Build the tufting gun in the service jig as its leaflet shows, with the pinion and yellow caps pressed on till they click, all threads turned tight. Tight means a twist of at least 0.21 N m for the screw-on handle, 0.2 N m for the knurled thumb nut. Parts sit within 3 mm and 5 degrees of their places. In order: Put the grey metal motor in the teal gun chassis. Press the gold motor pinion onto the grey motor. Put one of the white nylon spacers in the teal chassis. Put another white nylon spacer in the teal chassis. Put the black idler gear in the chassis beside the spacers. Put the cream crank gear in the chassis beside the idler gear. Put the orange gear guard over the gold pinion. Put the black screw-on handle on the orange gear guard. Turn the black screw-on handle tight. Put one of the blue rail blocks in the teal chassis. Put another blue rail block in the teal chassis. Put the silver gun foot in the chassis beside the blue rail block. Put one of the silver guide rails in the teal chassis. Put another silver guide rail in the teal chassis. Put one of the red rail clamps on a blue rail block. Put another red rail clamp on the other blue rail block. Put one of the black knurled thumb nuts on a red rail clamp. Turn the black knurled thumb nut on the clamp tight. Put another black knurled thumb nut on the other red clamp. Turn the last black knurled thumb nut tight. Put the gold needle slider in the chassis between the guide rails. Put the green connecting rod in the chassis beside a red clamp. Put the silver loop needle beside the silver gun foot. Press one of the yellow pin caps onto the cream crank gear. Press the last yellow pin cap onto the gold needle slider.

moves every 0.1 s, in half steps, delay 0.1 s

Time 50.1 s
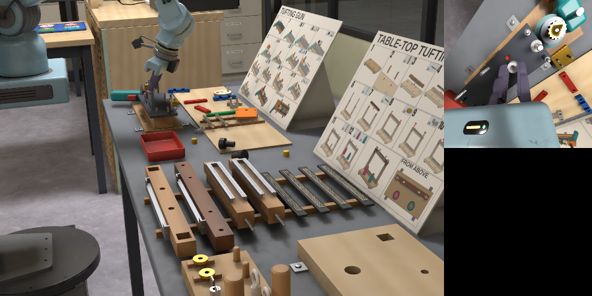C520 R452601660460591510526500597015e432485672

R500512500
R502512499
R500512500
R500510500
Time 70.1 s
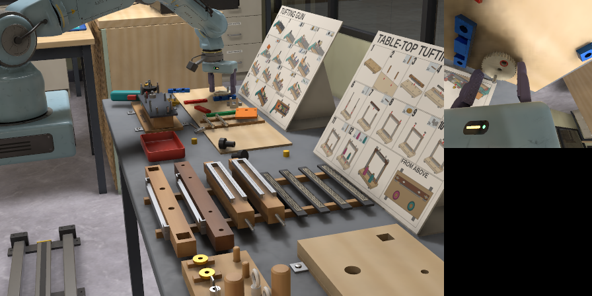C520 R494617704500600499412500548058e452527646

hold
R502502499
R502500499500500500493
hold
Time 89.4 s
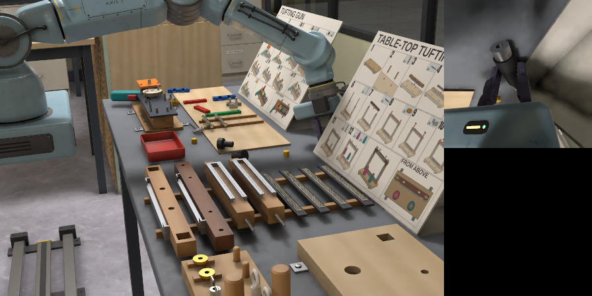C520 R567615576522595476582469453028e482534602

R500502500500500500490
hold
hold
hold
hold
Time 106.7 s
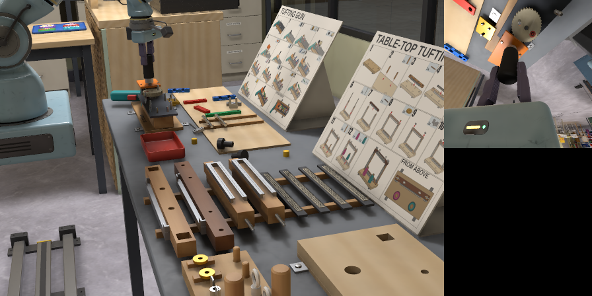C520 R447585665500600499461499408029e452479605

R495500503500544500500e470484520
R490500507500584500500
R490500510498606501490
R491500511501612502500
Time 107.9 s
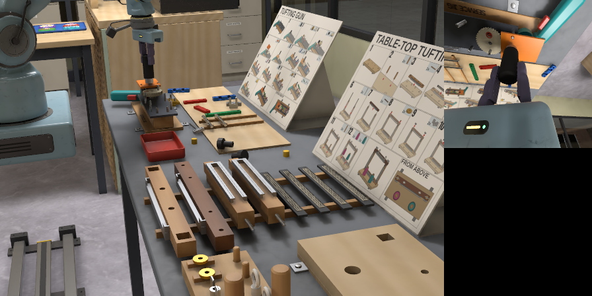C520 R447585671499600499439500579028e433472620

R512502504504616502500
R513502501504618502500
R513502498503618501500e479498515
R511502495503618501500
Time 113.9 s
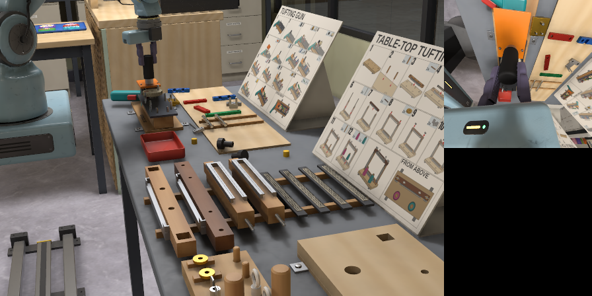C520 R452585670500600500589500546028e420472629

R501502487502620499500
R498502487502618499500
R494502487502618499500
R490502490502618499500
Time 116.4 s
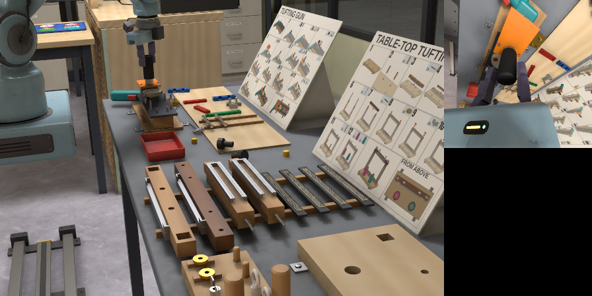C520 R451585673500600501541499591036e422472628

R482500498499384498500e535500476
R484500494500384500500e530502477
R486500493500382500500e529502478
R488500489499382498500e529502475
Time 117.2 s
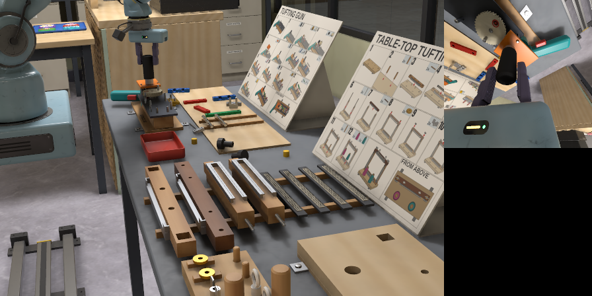C520 R445586670499600500405499531036e436472617

R503500483499386498500
R505500487500396500486
R507500493500440500500
R506500501500490500500
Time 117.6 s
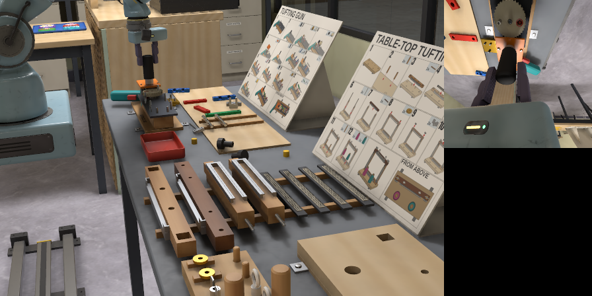C520 R445586666500600499415499447036e442474612

R497500507500550500500
R493500512501594502500
R493500514501614502500
R496500515501620502500
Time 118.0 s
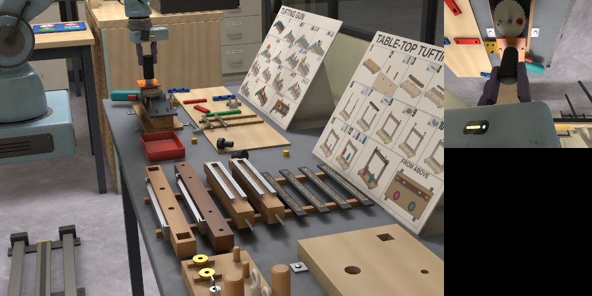C520 R446586667500600499407499463028e440473613

R500500514501622502490
R503500515501620502500
R506500513501620502500
R508500512502620503500
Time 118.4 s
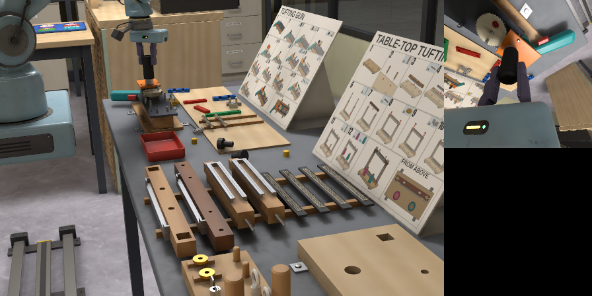C520 R446586670500600499413500550028e433472620

R511500509502620503500
R512500507504618502500
R514502503504620502500e480500516
R514502500504620502500e479500515
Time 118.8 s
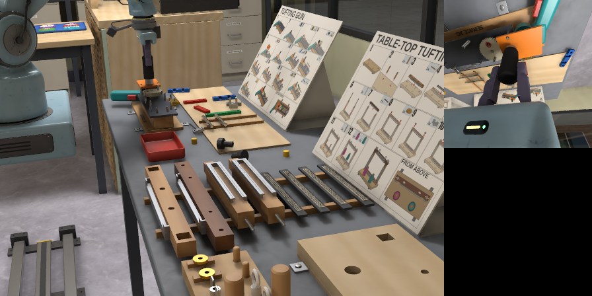C520 R448586672500600500485500599028e426472625

R512502497503620501500e474500515
R512502492503620501500
R510502490503620501500
R507502488504616499500
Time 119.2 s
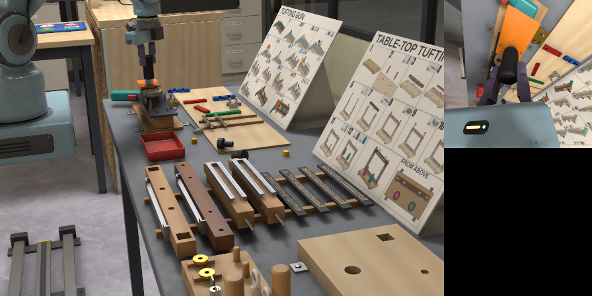C520 R451586671500600500569500572028e420472629

R504502488503616498500
R500502486502618499500
R497502485502618499500
R494502487502618499500
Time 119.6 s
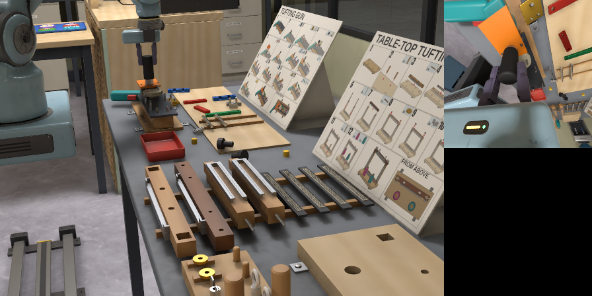C520 R453586668500600500600500491028e412472634

R491502487502618499500
R489502491502608499500
R491502494500570500500
R496502498500524500500
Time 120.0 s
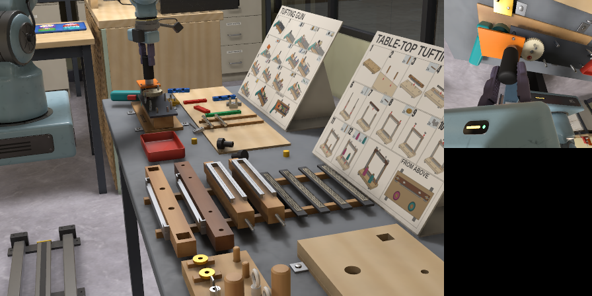C520 R451586666501600500558499418028e402474639

hold
hold
R501502497500498500510
R502502496500492500508
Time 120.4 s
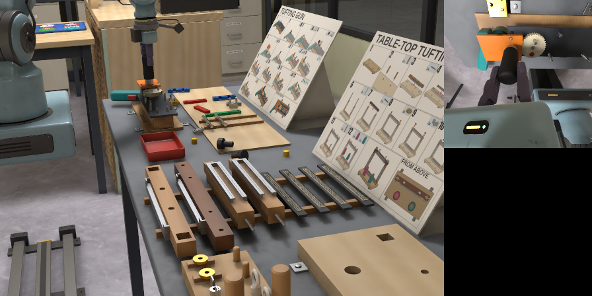C520 R451586665501600499548499412028e401475640

R506500501500464500500e506498498
R509500506499432498500
R510500510499412498500
R511500512500398500500
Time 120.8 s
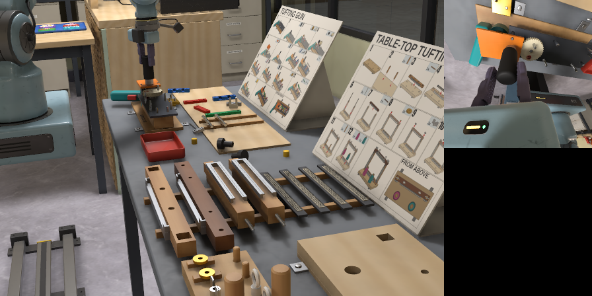C520 R452586666501600499570499428036e403474639

R507500514500388500500
R502500518500384500500
R498498518500382500500
R494500516500382500500
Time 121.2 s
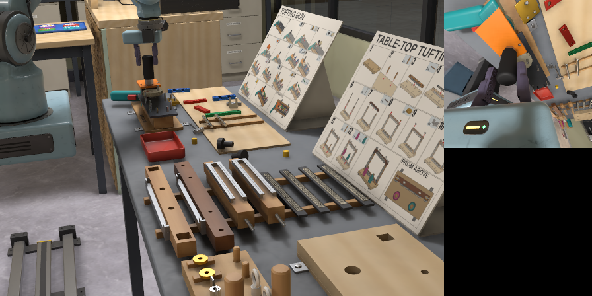C520 R453586669501600500600499502036e412473635

R493500514500382500500
R489500512500382500500
R485500510500384500500
R483500507500382500500
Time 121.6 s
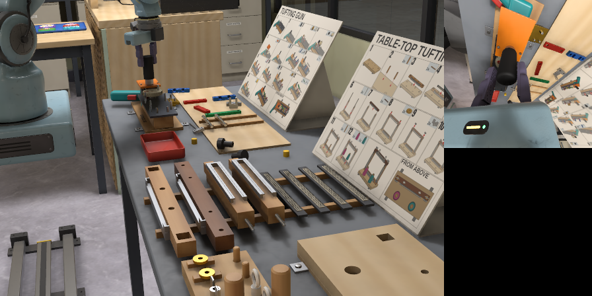C520 R451586672500600501560499580036e419472630

R483500504499380498500
R484500498501384497500e534498475
R482500495500382500500e534498472
R486500490500382500500e531500474
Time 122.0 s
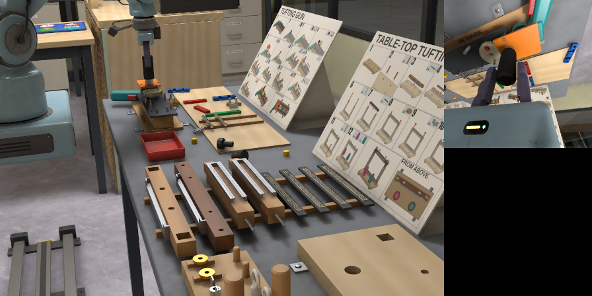C520 R448586673500600501475499597036e426472625

R485500488499382498500e529500475
R490500485499384498500e531502474
R494500485500382500500e532504473
R498500482500382500500
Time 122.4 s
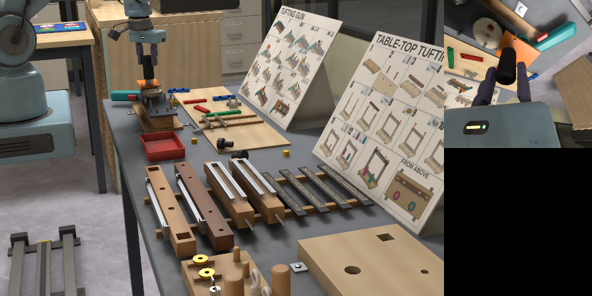C520 R445586671499600500409499541036e433472620

R500500483500384500500
R504502485499386498500
R507502486499398498486
R507500493500440500500
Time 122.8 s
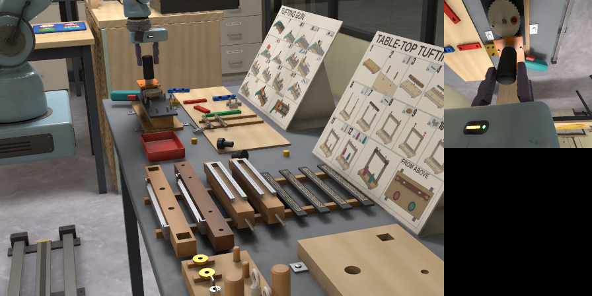C520 R445586667500600499411499455036e440473614

R506498501500490500500
R496500505501550502500
R492500510501596502500
R495500513500614500500
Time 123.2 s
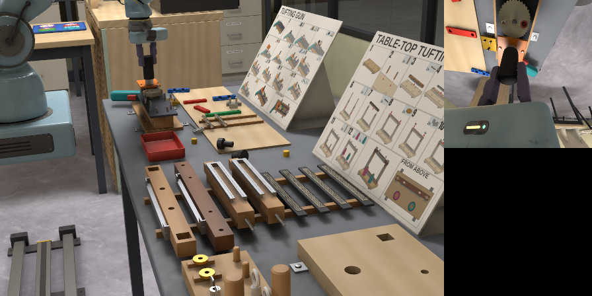C520 R446586667500600499416499446028e441474613

R496500515499618503490
R500500514499620503500
R503500515499622503500
R506500513501622502500
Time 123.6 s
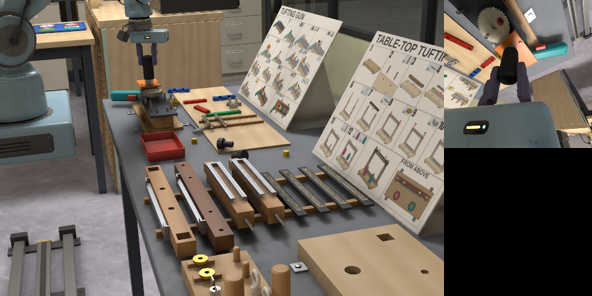C520 R445586669499600500402499518028e433472619

R508500512501618502500
R510500508501618502500
R512500507502618503500
R512500504502618503500
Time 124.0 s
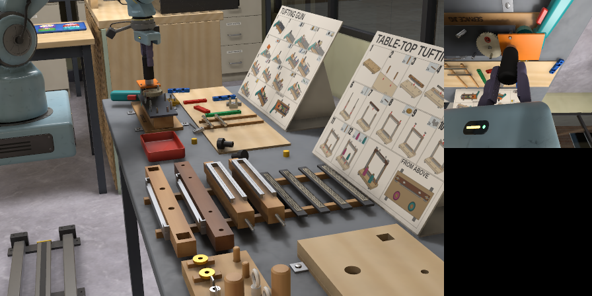C520 R448586672500600500464500593028e426472625

R512500499504620502500
R512500497504618502500e479500515
R510500493503620501500e477500513
R509500492503620501500e472500516
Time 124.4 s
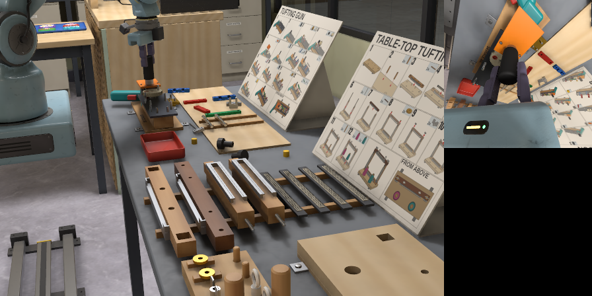C520 R451586672500600500540500592028e420472630

R507500488503618501500
R504500488503620501500
R501500487503618501500
R497500488502620499500
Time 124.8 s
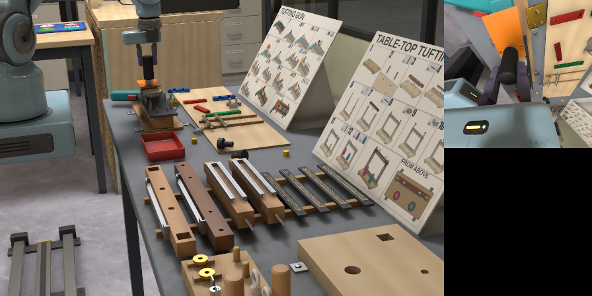C520 R453586669500600500599500515028e413473634

R494500487502620499500
R490502490502618499500
R489502491502608499500
R492500496502568499500
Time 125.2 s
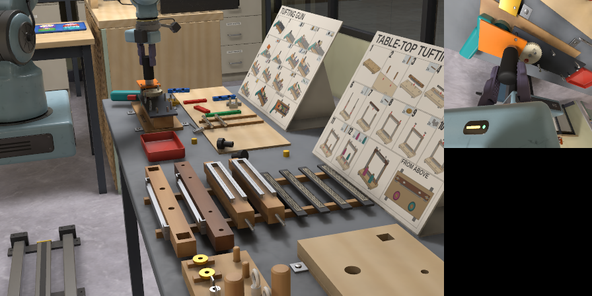C520 R452586666500600499573499431028e404475639

R497500499502524499500
hold
hold
R501500497500498500510
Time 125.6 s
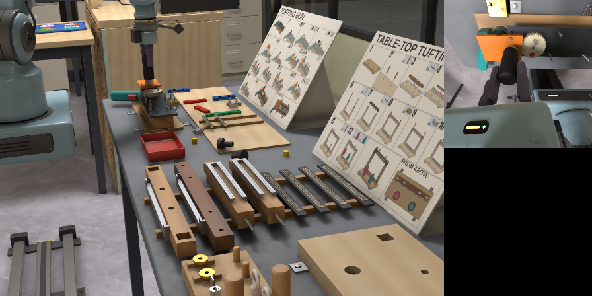C520 R451586665501600499548499412028e400476642

R502500496500492500508e497502502
R507500500501464497500e504500499
R509502506501432497500
R508500509500414500500
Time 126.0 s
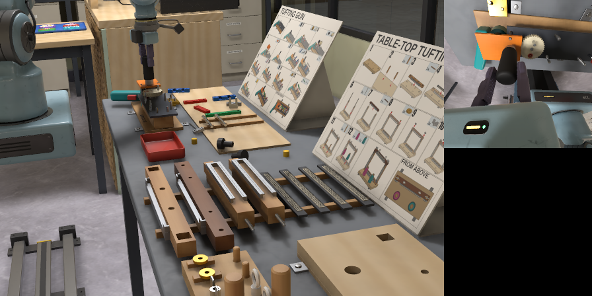C520 R451586665501600499558499419036e400476642

R508500512500398500500
R507498517500388500500
R504500517500384500500
R500500517500380500500
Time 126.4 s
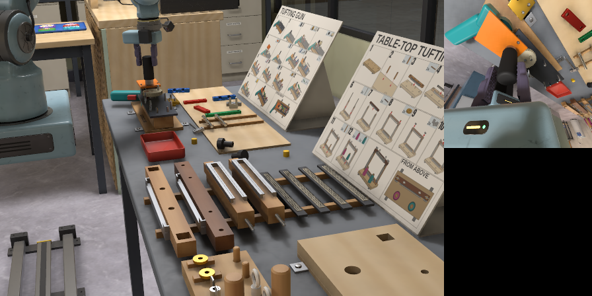C520 R453586668501600500598499479036e408474637

R494500516499380498500
R491498516499382498500
R490500514500384500500
R488500511500382500500
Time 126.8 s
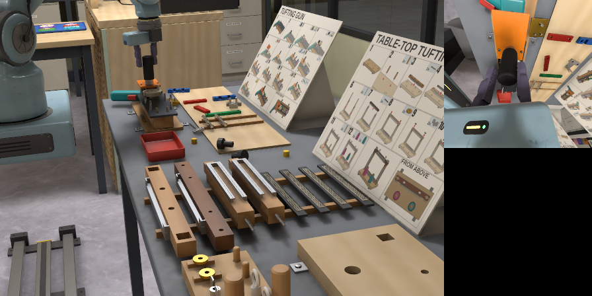C520 R452586671501600501577499564036e416472632

R483500507500382500500
R481500504499382498500
R483500497499384498500
R482500495500382500500
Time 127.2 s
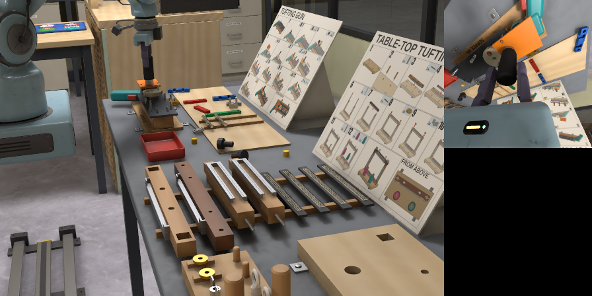C520 R449586673499600501498499600036e423472628

R484500491500382500500
R488500489499382498500
R490500485499384498500
R493500483500382500500
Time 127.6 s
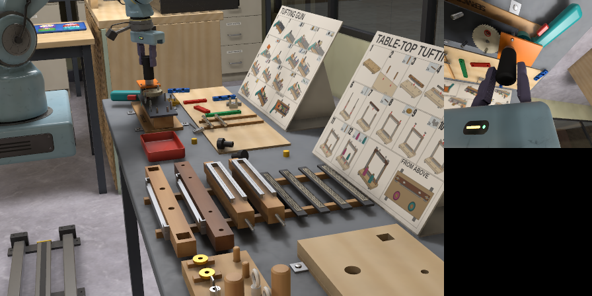C520 R445586671499600500420499560036e429471623

R498500482500382500500
R502500484500382500500e540508466
R506500484500382500500e541510467
R509500484500396500486e534508472
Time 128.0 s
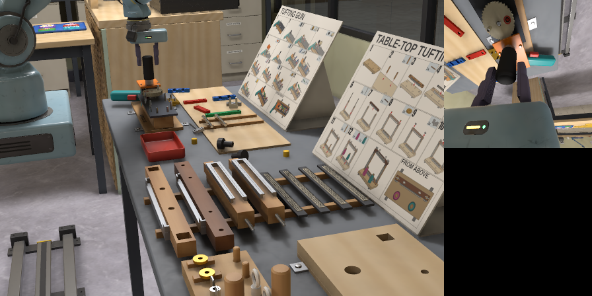C520 R444586668499600499403499475036e436472616

R505500494500442500500e520506486
R502500503500498500500e503502501
R498500508500558500500
R493500512500602500500
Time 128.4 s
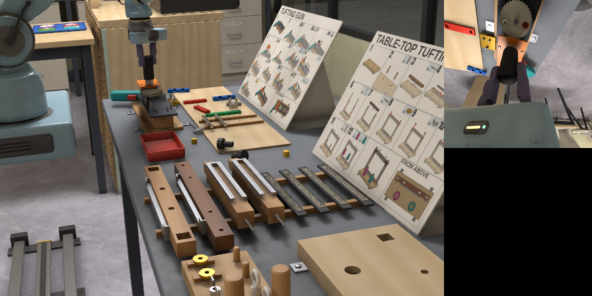C520 R446586666499600499424499436029e441473613

R495500513500618500500
R497500514501620502500
R500500514501620502490
R505500514501620502500
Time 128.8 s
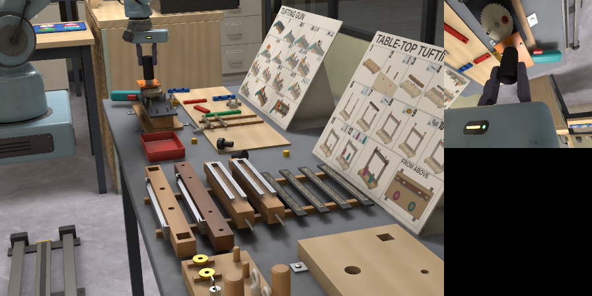C520 R445586669499600499400499500028e434472619

R506500513501620502500
R510500510501622502500
R510500508501620502500
R511500505501620502500
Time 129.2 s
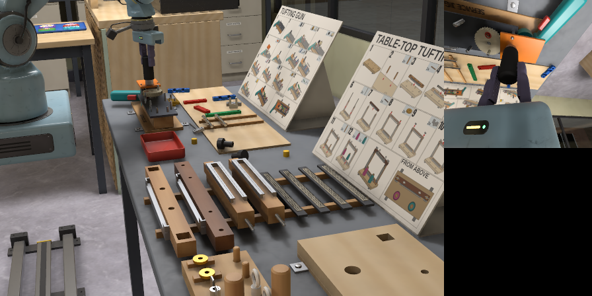C520 R447586672500600500447500585028e427472624

R511502502502618503500
R512502499504618502500
R511502495503618501500
R510502493503620501500
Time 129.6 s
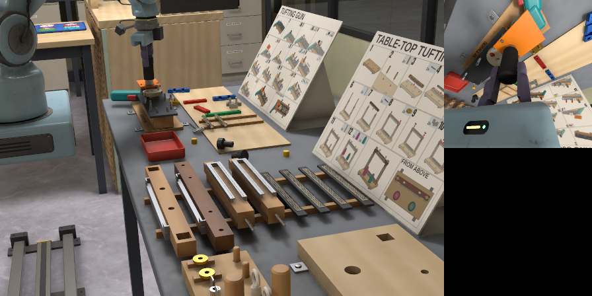C520 R450586672500600500523500597028e420472630

R508502490503618501500
R505502489503618501500
R502502489503618501500
R500502486503620501500e466504518
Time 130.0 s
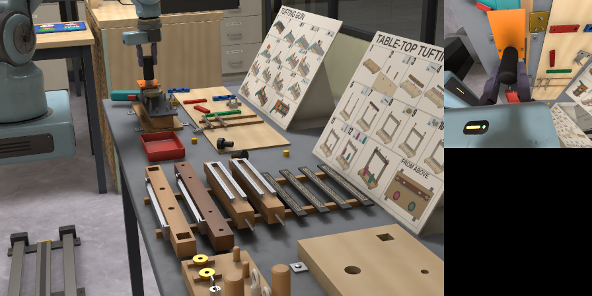C520 R452586670500600500595500532028e412473635

R497502488502620499500e463506520
R494502487502620499500
R490502490502618499500
R490502492502604499500
